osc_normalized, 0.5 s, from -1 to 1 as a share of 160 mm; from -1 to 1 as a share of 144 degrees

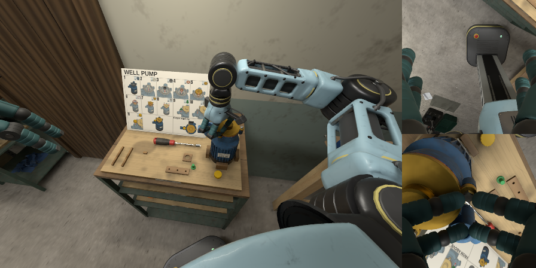R 413 -220 1007, -1 0 -100, -36 93 0, 5, tips 19 -11 109, 19 10 109, -19 7 108, -19 -8 108. L 362 196 1205, 0 0 -100, 0 -100 0, 112, tips 19 66 131, 19 -66 131, -19 -66 131, -19 66 131. Base. Head -24 49. Camera 124 -32 1389, 60 -27 -75, -41 -91 0

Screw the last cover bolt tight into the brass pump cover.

[-0.106, 0.052, -0.001, -0.001, 0.000, 0.413, 0.77, 0.000, -0.006, 0.000, 0.000, 0.006, 0.000, 0.000, 0.022, 0.008, 0.000, -0.016, 0.008, 0.000, 0.000, 0.000, 0.000, 0.000, 0.000, -1.00, 0.000, 0.000, 0.000, 0.000, 0.000, 0.000, 0.000, 0.000, 0.000, 0.000, 0.000, 0.000, 0.000, 0.000, 0.000, 0.000, 0.000]
